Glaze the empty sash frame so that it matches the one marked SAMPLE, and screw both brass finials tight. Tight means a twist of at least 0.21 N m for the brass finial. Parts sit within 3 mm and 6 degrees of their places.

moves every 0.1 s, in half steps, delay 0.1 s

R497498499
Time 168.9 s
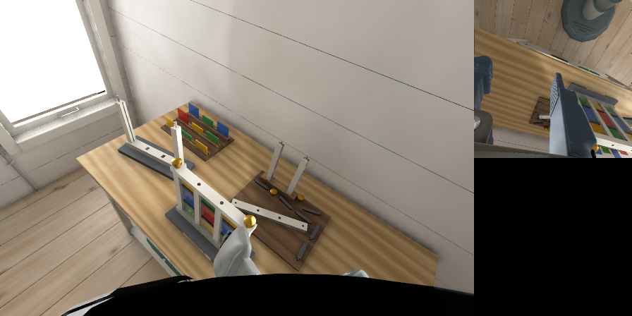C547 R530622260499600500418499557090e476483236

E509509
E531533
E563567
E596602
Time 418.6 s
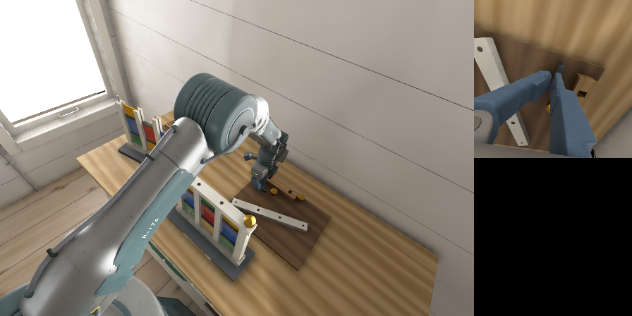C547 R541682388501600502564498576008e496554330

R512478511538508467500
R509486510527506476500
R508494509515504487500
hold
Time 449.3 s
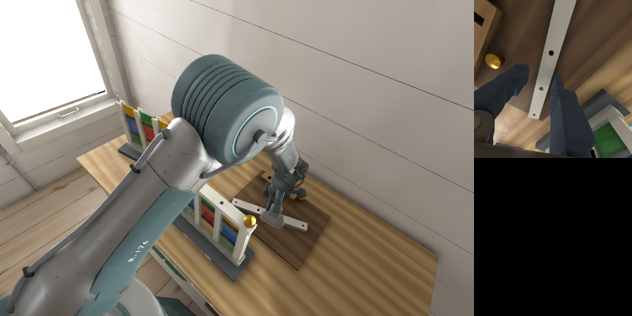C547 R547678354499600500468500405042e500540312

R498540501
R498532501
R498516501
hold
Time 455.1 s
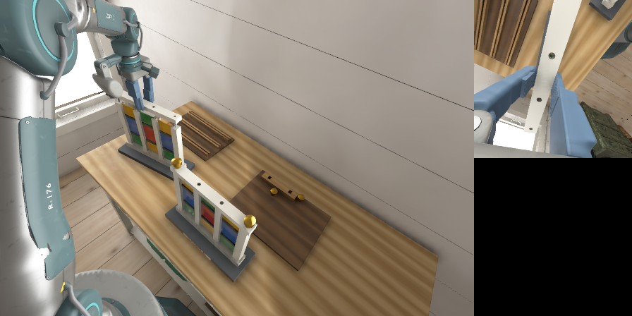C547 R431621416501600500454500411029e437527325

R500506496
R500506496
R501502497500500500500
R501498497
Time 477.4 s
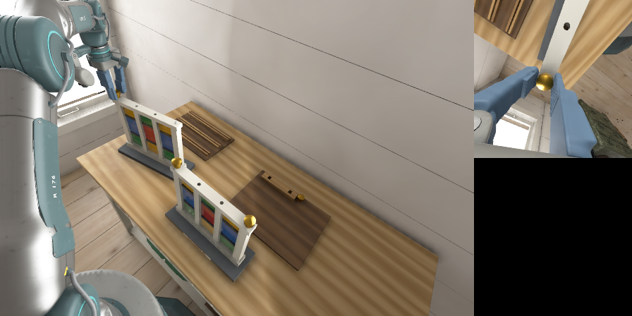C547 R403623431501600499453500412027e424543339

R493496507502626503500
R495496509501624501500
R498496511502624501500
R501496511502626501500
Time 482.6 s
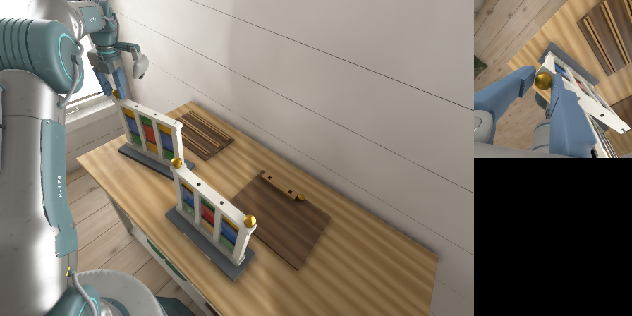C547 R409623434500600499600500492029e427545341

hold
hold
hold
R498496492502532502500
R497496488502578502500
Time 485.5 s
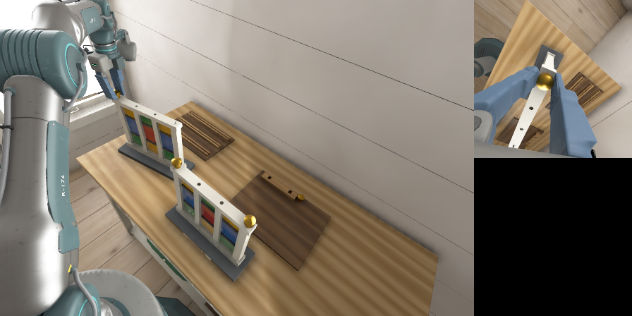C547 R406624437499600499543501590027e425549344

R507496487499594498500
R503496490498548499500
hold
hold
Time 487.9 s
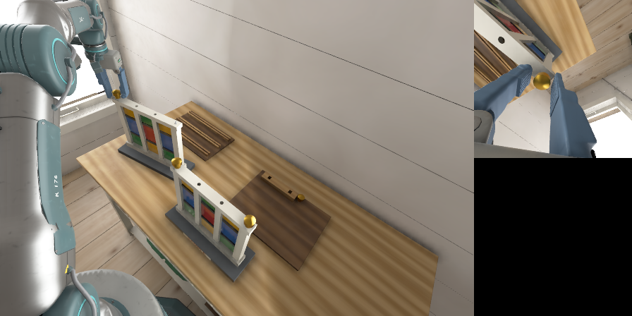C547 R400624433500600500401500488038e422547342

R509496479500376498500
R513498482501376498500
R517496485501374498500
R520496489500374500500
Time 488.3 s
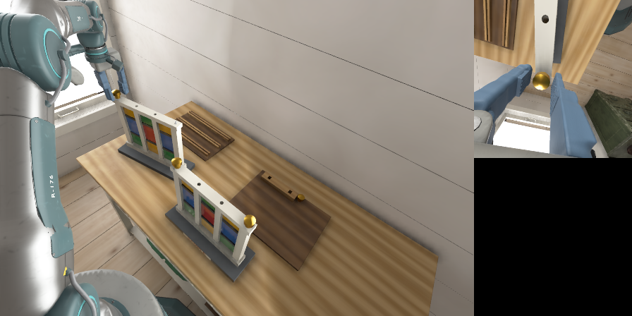C547 R402624430500600500445500416038e423543338

R520496495499376498500
R520496499500376498500
R518498502500376498500
R517498505500374498500
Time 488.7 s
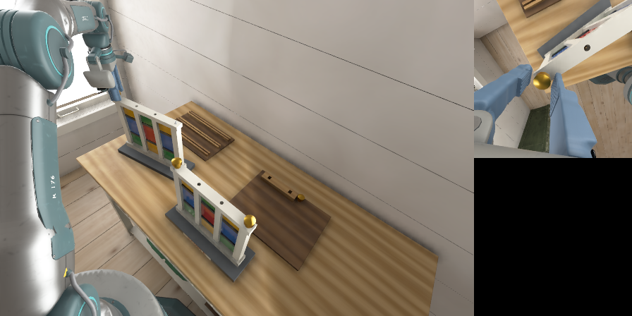C547 R406624430500600500530500405038e425541338

R514496508501374498500
R512496511501376498500
R506498513500376500495
R499498512500406500500
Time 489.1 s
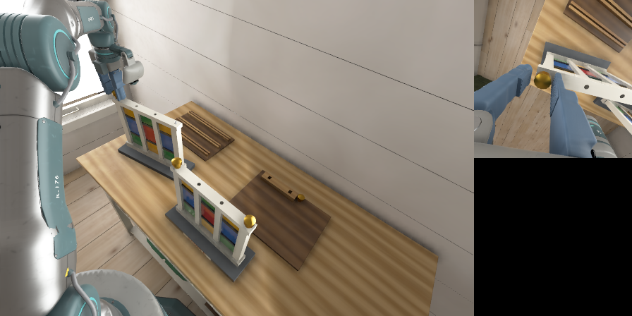C547 R409623432500600500593500463038e427543339

R495498505500452500462
R496496498502488500500
hold
hold
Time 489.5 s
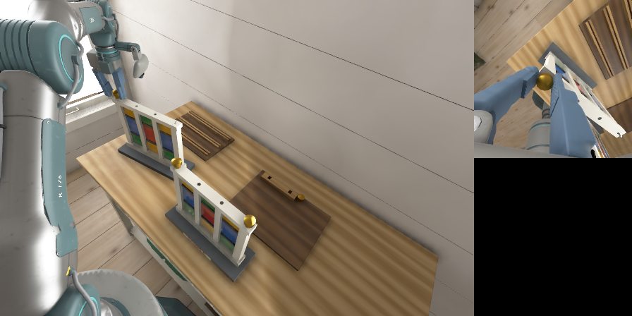C547 R408624434500600500600500494027e426545341

hold
R498496492500532500500
R497496486500578500500
R494496485500612502500
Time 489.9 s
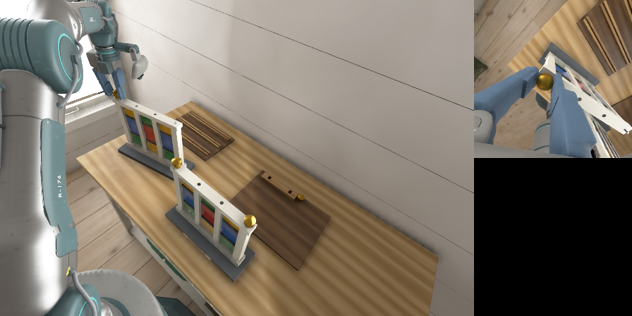C547 R408624433500600500598500480027e426545341

R491496484501624502500
R489496488501626502500
R488496489500626503500
R486496492500626503500
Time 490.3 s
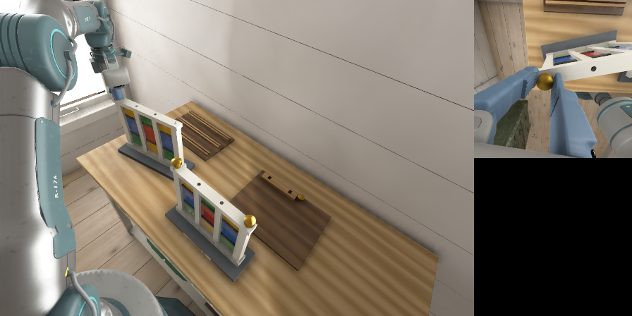C547 R406624431501600500548500412027e425542339

R486496497501626503500
R486496498502624502500
R488496501502624502500
R489496505501624502500
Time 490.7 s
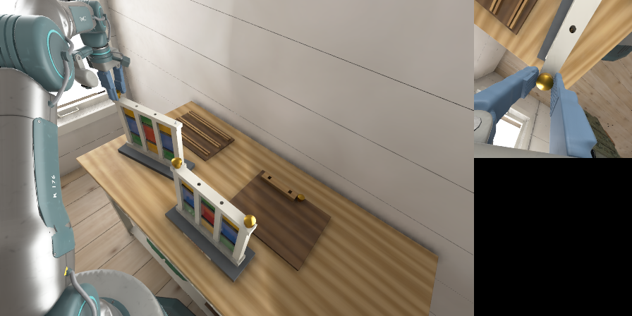C547 R404624431501600500463500407027e424543339

R492496506501626502500
R494496508501626502500
R496496509502626501500
R500496509502624501500
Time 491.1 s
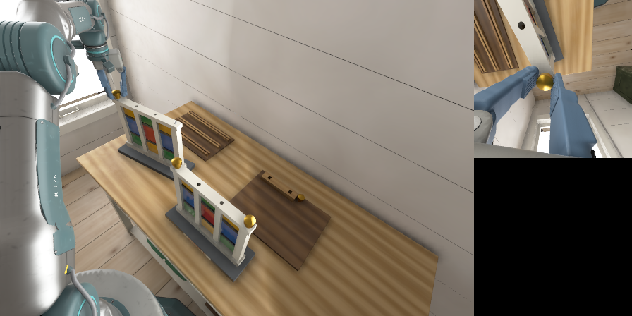C547 R402624433501600499405501470027e423546341

R502496509502624502500
R506496508502626502500
R508496506502626501500
R512496505503626501500
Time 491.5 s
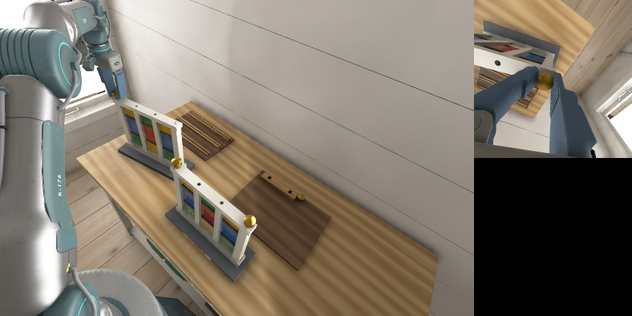C547 R402624436500600499416501555027e423549343

R513496503503626500500
R514496501502626501500
R515496496502624501500
R514496493502624500500
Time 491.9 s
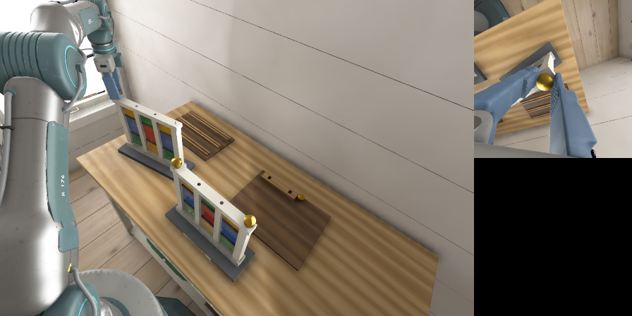C547 R404624437500600499490501599027e424551344

R514496490502624500500
R512498489502624500500
R511498486500624500500
R507498487500594500500
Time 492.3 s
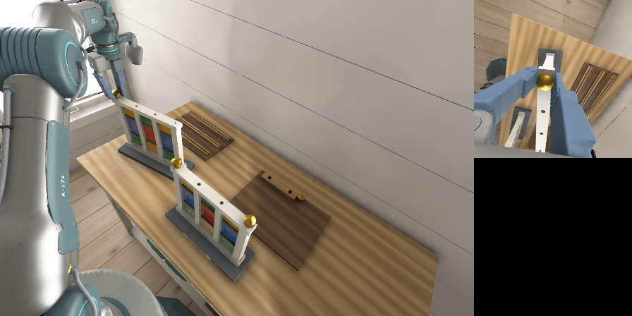C547 R407624436499600500570501572027e426548343

R503496490501548498500
hold
hold
R500496496501498498511
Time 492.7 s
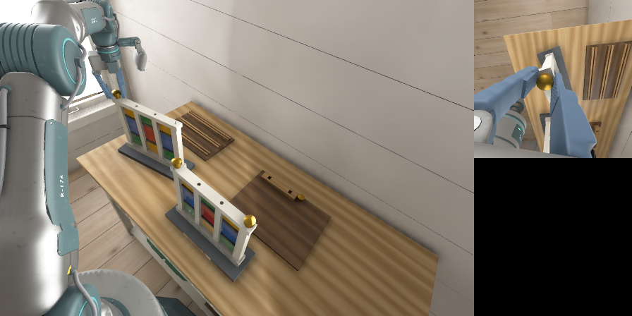C547 R408624435499600500589501546027e426547342

hold
hold
hold
R498498495500498500500
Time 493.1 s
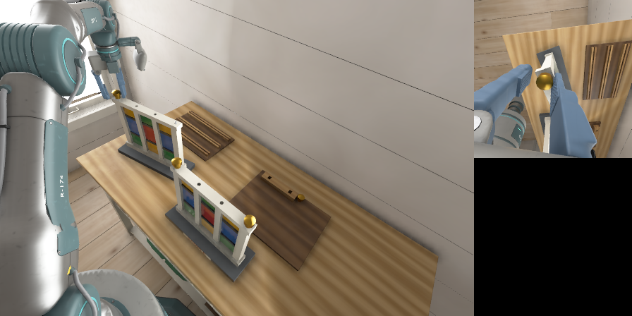C547 R408624435500600500589500546038e426547342

R498496499500472500500
R498496508500428500500
R496496511500396500500
R492500509500388500500
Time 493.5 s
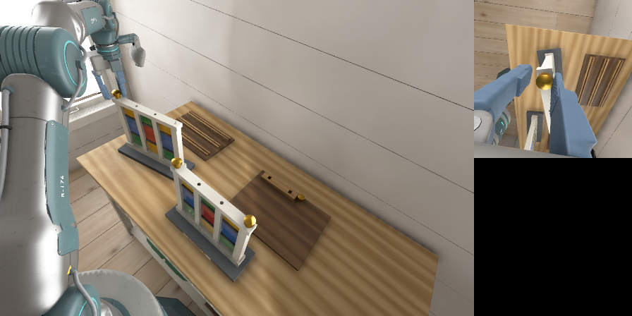C547 R407623437500600500570500571038e426548343

R487498506502388499500
R482496500502388499500
R482496497500388500500
R483496493500388500500
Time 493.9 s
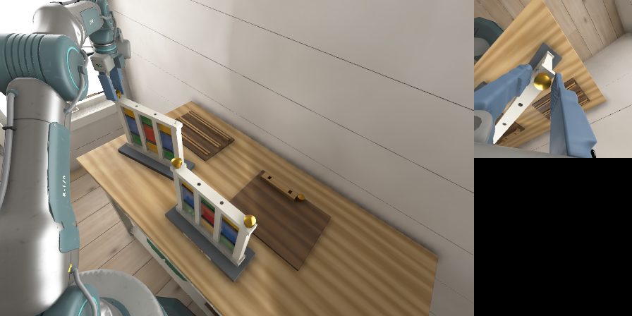C547 R405624438500600500499500600038e424551345

R485498490500388500500
R485496487501388498500
R488496484501388498500
R492496482500388500500
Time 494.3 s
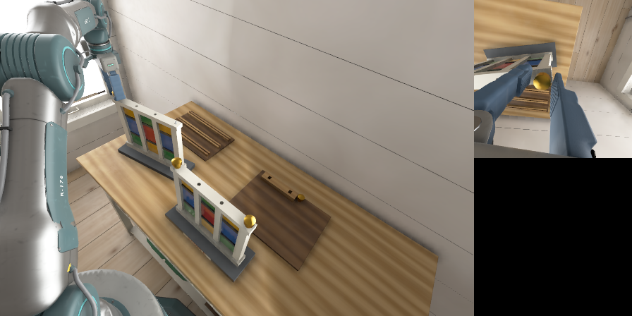C547 R401624437501600500428501569038e423551345

R495496481500388500500
R496498479500388500500
R500496479500388500500
R505498480500388500500
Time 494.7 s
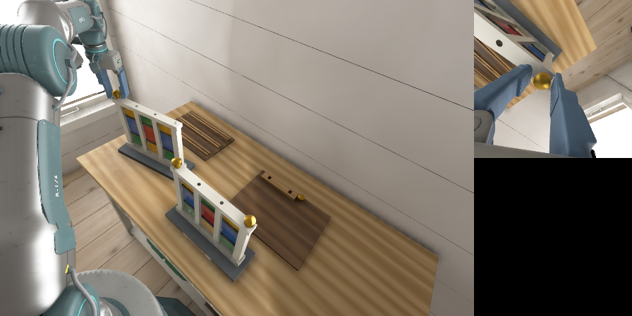C547 R400624434500600500400500497038e422547342

R508496483500388500500
R511496485501388498495
R512496491499416497500
R508496497500458500462
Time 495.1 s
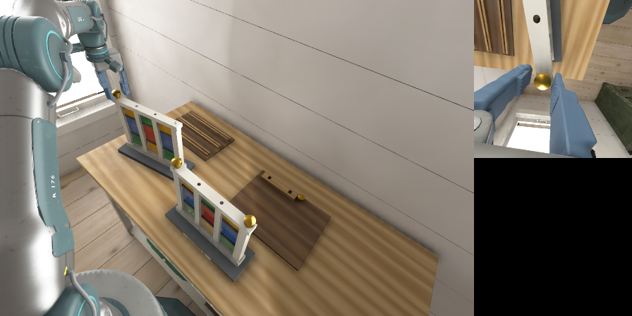C547 R402624431500600500431500427037e423544339

R506498500
R502498496500500500500
hold
hold
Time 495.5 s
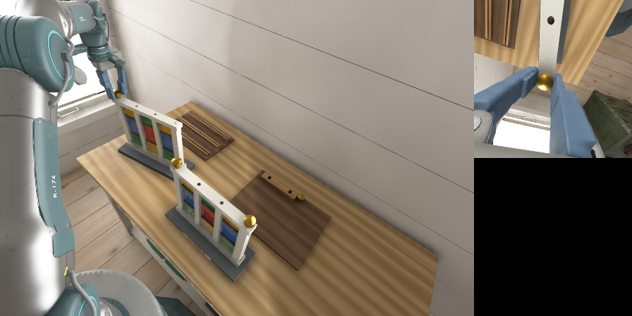C547 R403624431500600500439500421027e424543339

hold
R499498498500534500500
R497498502500566500500
R496498504500584500500
R496498505500586500500
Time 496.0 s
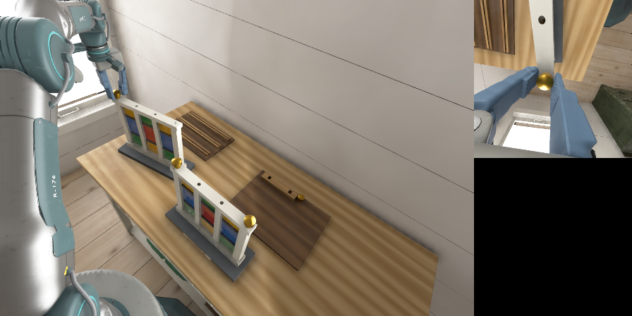C547 R402624432500600500423500436027e424544340

R498498503500584500500
R500498504500584500500
R501498504500584500500
R502498504500584502500
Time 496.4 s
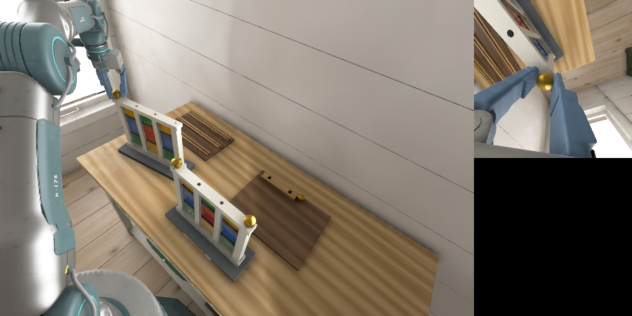C547 R402624434500600500400500490027e423547341

R504498504500584502500
R505498503500584502500
R505498502501584502500
R507498501501584502500
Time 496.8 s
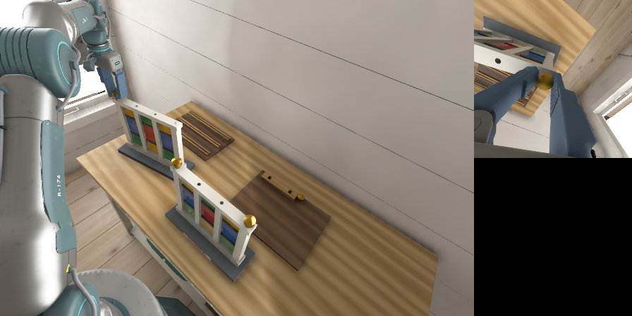C547 R402624436500600499412501548027e423549343

R508498501501584502500
R508498500501584501500
R508498499502584501500
R509498496502584501500
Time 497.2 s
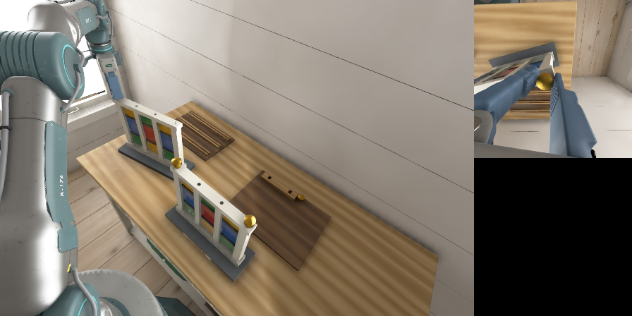C547 R403624437500600499454501589027e424550344

R510498495502586501500
R509498494502586502500
R510498494502584502500
R502496496500500500500
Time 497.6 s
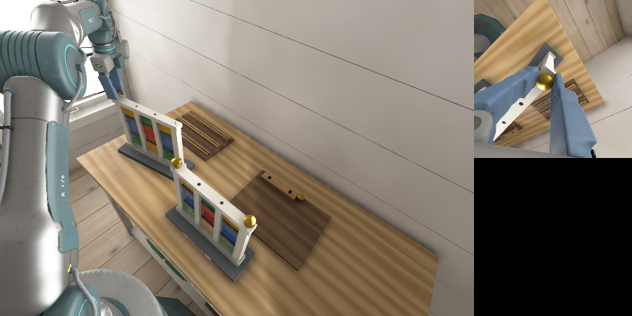C547 R405624437500600499512501599027e425550344

hold
hold
hold
hold
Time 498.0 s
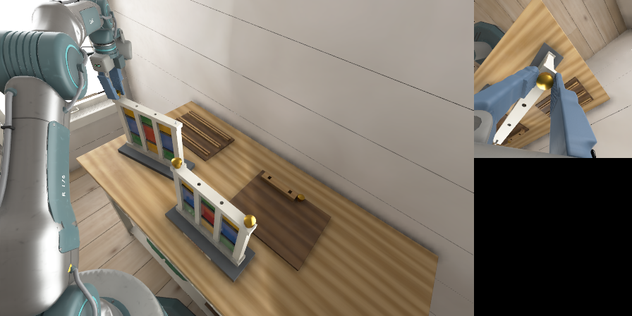C547 R405624437500600499513501599027e425550344

R499496494500498500500
R499496494500506500500
R499498494500514500500
R501498494502520502500
R501498494502522502500
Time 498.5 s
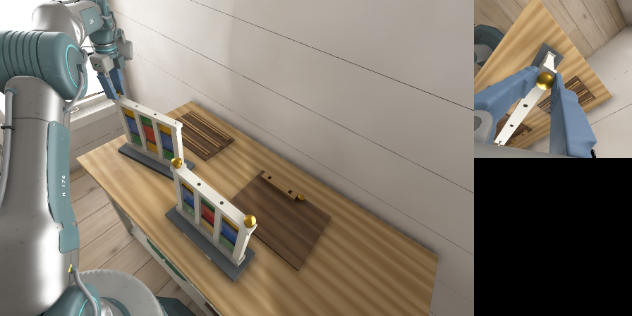C547 R406624437500600499519501598027e425550344

R501498494502524500500
R499498494500522500500
R498498494500514500500
hold
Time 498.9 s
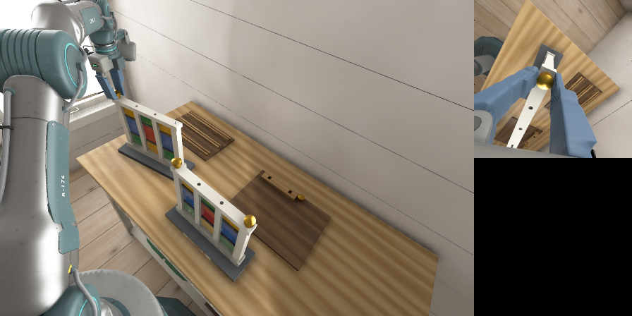C547 R406624437500600500532500595027e425549344

hold
hold
hold
R501496496
hold
hold
hold
R501496496
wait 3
R501496496500500500513
hold
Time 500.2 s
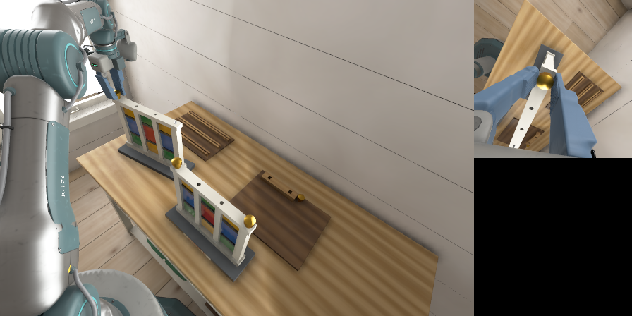C547 R406624437500600500533500594027e425549344

hold
hold
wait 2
R501478497
R506460498
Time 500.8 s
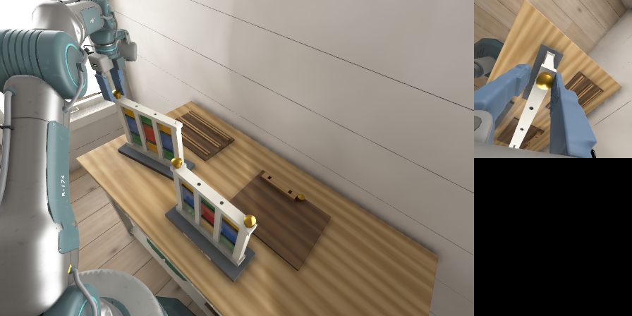C547 R406624437500600500534500594040e425549344

R531440487503486501500
R565438475500470500500
R597438463500456500500
R611454458500452500500
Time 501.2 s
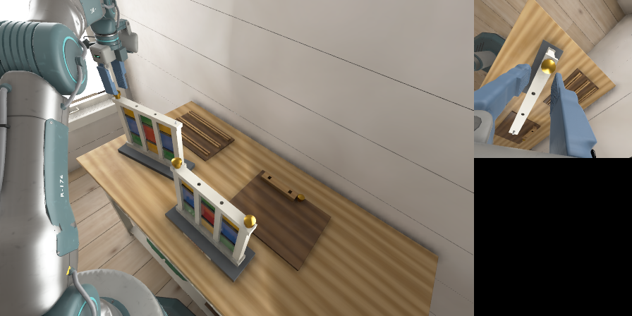C547 R412614435500600500524500597040e428544341

R614474455500450500500
R613498454500448498500
R613522456500444498500
R613538456500442498500
